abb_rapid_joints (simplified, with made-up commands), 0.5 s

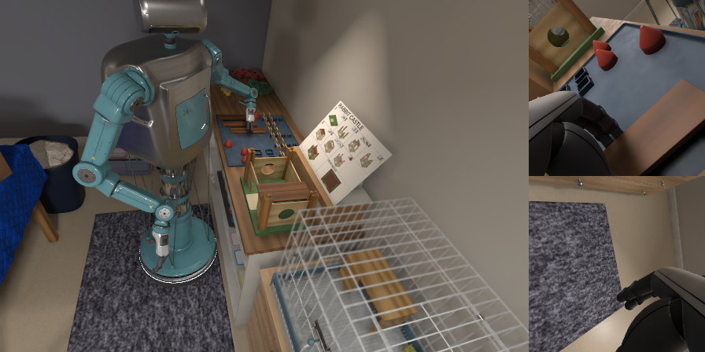R joints -22 22 -16 94 -15 -76 52, 156 -361 732, -53 -18 -83, 74 -57 -35, 96, tips 15 -12 123, 21 106 124, 4 106 125. L joints -24 47 29 46 97 -80 -124, 125 592 823, 0 0 -100, -58 81 0, 46, tips 16 -17 124, 21 -78 125, 4 -78 125. Torso joints 449. Base. Camera 678 -838 1774, -20 73 -65, 91 38 15
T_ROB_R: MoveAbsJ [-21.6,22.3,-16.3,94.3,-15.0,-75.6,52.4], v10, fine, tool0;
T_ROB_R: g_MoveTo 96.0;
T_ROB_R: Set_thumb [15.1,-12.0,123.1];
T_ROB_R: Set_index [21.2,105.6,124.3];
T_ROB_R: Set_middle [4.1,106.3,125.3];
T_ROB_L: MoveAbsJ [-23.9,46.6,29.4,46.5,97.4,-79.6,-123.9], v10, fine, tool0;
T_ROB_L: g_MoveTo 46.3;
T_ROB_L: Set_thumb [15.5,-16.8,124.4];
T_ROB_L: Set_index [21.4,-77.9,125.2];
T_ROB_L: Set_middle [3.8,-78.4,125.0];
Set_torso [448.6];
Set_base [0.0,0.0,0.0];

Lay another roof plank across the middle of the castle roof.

T_ROB_R: MoveAbsJ [-21.6,22.3,-16.3,94.1,-15.0,-75.6,52.5], v10, fine, tool0;
T_ROB_R: Set_thumb [15.0,-12.0,123.1];
T_ROB_R: Set_middle [4.0,106.3,125.3];
T_ROB_L: MoveAbsJ [-32.2,46.2,33.8,59.6,99.0,-78.8,-115.7], v150, fine, tool0;
T_ROB_L: g_MoveTo 31.5;
T_ROB_L: Set_thumb [18.4,-52.1,114.3];
T_ROB_L: Set_index [20.8,-54.6,120.1];
T_ROB_L: Set_middle [4.0,-65.2,121.9];
Set_base [0.2,-0.2,0.0];
